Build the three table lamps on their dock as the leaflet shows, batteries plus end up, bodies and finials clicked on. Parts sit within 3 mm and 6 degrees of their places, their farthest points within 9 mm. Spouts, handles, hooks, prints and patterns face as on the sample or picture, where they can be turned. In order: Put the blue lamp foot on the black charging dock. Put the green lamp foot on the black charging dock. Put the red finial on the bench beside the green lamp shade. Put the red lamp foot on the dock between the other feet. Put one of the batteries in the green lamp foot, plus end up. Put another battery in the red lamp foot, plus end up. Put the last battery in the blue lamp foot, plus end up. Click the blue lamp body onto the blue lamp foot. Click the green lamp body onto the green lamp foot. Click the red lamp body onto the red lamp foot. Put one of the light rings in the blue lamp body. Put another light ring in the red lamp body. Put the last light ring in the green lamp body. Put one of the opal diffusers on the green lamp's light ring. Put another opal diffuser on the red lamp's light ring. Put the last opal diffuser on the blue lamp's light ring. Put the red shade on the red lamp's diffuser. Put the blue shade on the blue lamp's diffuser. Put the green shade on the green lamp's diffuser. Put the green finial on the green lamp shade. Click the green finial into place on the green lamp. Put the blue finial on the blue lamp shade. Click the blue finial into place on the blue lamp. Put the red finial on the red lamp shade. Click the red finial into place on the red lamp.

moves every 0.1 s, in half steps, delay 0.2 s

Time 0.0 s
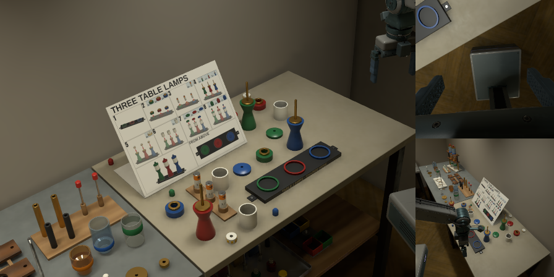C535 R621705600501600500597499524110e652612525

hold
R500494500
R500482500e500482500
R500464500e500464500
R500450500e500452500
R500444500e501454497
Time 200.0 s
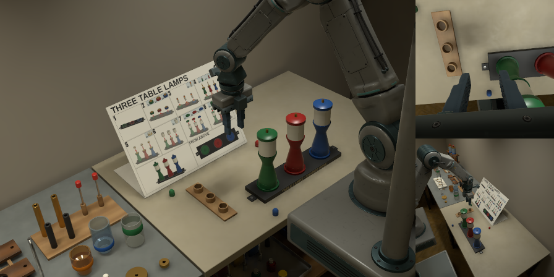C535 R500731582501600500580500560038e553611548

R408562498
R409562494
R408562486
R409564481
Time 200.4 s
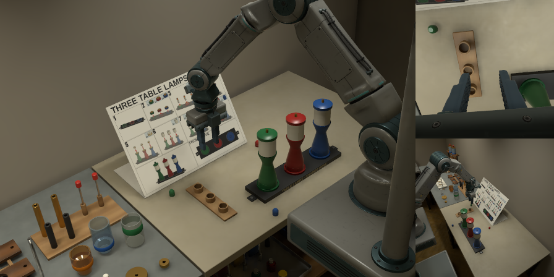C535 R481743582500600500580500560038e538625552

R410566481
R416568483
R428570483
R442570486
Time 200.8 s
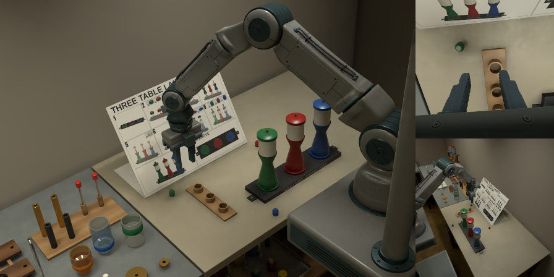C535 R463757579500600500580500560038e523640552

R465558491
R482542498
R496522499
R498510501
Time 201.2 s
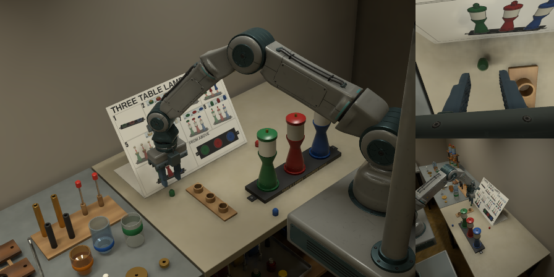C535 R454769576500600500580500560038e516652552

hold
hold
hold
R500516500
R500534500
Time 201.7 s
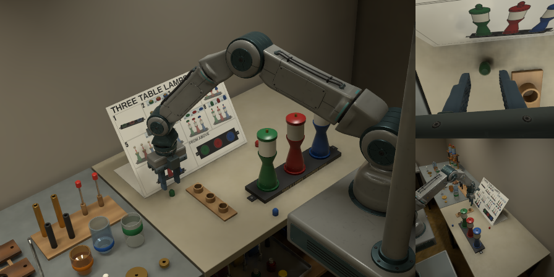C535 R454770576500600500580500560038e516654552

R500542500
R501536502
R501522502
R500512500
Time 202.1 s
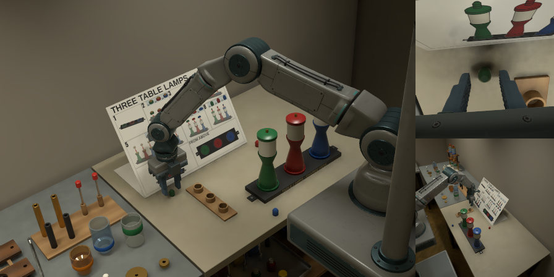C535 R454777577500600500580500560038e514659552

hold
hold
R500500500500500500473
hold
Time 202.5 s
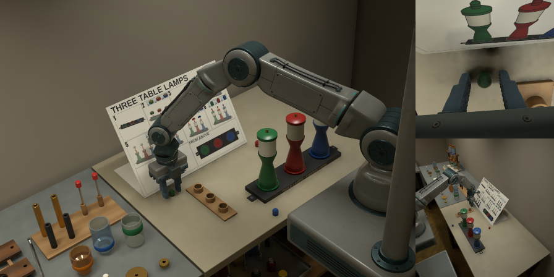C535 R454779577500600500580500560038e513660552

hold
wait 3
R503482501
R508460499
R522432501
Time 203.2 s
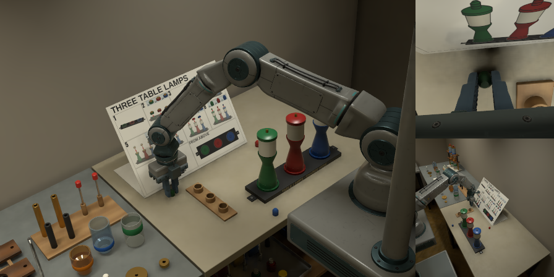C535 R454779577500600500580500560017e514659552

R539418501
R556412503
R571416503
R580422506
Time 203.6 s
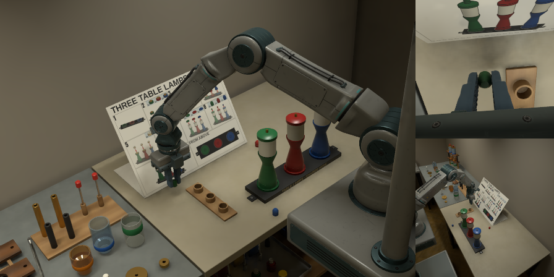C535 R459765577500600501580500560017e520644552

R585428506e571420503
R589432505
R591436506
R591438506
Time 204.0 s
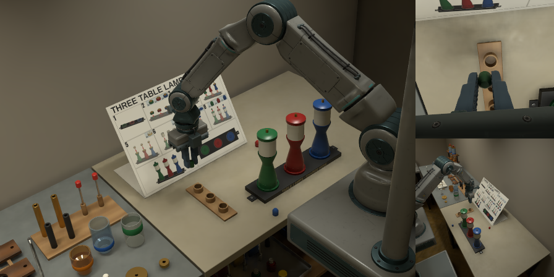C535 R476750578500600501580500560017e535627551

R593440505
R593440505
R593440505
R593440505
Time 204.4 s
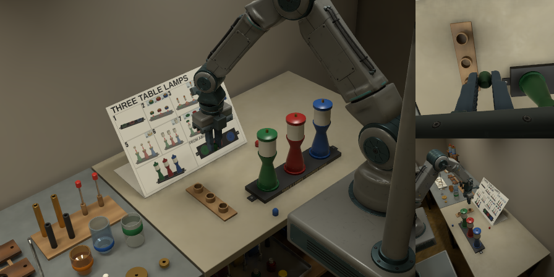C535 R495737579500600500580500560017e550613548

R591442506
R586446504
R578454504
R558472503
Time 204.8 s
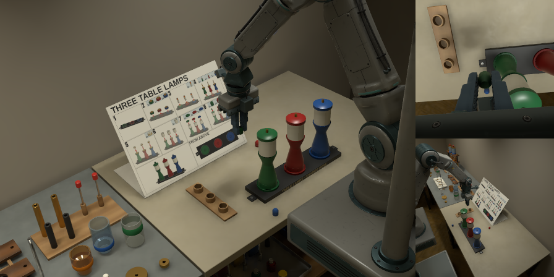C535 R513725580500600500580500560017e565603540

R539492503
R518504502
R507504502
hold
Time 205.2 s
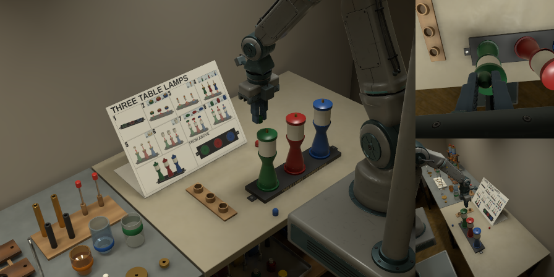C535 R524720580500600500580500560017e570600537

hold
hold
R504502494
R510504486
R515506482
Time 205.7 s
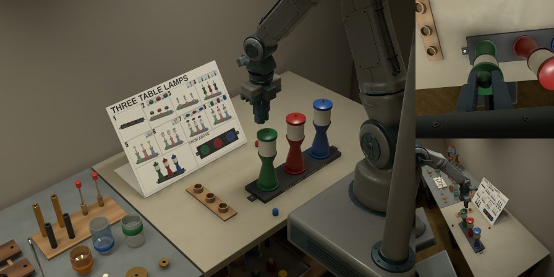C535 R525721580500600500580500560017e570600537

R514508480
R510510486
R507510491
R503510497
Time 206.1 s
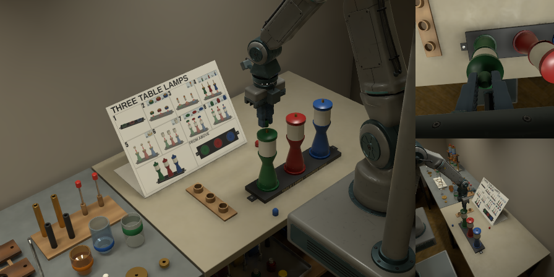C535 R528722576500600500580500560017e571599535

R502512499
R500514500
R500512500
R500508500
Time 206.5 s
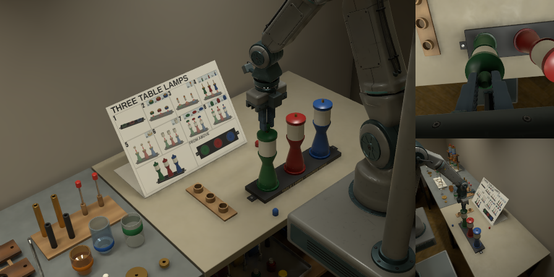C535 R528725576500600500580500560017e570600536

R500504500
hold
hold
R500502500500500500511
hold
